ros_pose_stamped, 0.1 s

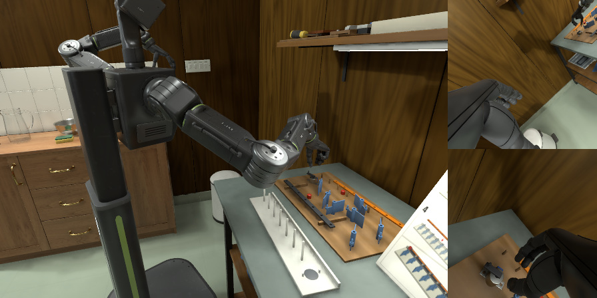R 565 -338 896, 4 1 -100, 99 -11 4, 23, tips 13 21 104, 20 57 105, 5 57 105, -9 33 56, -18 33 51. L 293 360 1230, 0 0 -100, -90 43 0, 81, tips 13 10 103, 18 -89 104, 3 -90 105, -11 -90 102, -24 -88 86. Camera -208 -868 1310, 52 77 -36, 82 -58 -4
right_pose: {position: {x: 0.5655, y: -0.3380, z: 0.8955}, orientation: {x: 0.746, y: 0.666, z: 0.020, w: 0.008}}
right_gripper: {position: 0.0234}
right_thumb: {thumb_x: 0.0129, thumb_y: 0.0214, thumb_z: 0.1045}
right_index: {index_x: 0.0195, index_y: 0.0574, index_z: 0.1054}
right_middle: {middle_x: 0.0052, middle_y: 0.0573, middle_z: 0.1051}
right_ring: {ring_x: -0.0085, ring_y: 0.0332, ring_z: 0.0556}
right_little: {little_x: -0.0182, little_y: 0.0326, little_z: 0.0505}
left_pose: {position: {x: 0.2931, y: 0.3599, z: 1.2305}, orientation: {x: 0.535, y: -0.845, z: 0.001, w: 0.003}}
left_gripper: {position: 0.0806}
left_thumb: {thumb_x: 0.0127, thumb_y: 0.0104, thumb_z: 0.1033}
left_index: {index_x: 0.0177, index_y: -0.0891, index_z: 0.1042}
left_middle: {middle_x: 0.0033, middle_y: -0.0896, middle_z: 0.1052}
left_ring: {ring_x: -0.0105, ring_y: -0.0901, ring_z: 0.1021}
left_little: {little_x: -0.0237, little_y: -0.0879, little_z: 0.0857}

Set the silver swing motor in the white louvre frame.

right_pose: {position: {x: 0.5703, y: -0.3308, z: 0.8768}, orientation: {x: 0.742, y: 0.671, z: 0.001, w: 0.001}}
right_gripper: {position: 0.0237}
right_thumb: {thumb_x: 0.0129, thumb_y: 0.0212, thumb_z: 0.1045}
right_index: {index_x: 0.0195, index_y: 0.0575, index_z: 0.1054}
right_middle: {middle_x: 0.0051, middle_y: 0.0575, middle_z: 0.1052}
right_ring: {ring_x: -0.0086, ring_y: 0.0333, ring_z: 0.0556}
right_little: {little_x: -0.0180, little_y: 0.0326, little_z: 0.0506}
left_pose: {position: {x: 0.2924, y: 0.3602, z: 1.2305}, orientation: {x: 0.535, y: -0.845, z: 0.001, w: 0.003}}
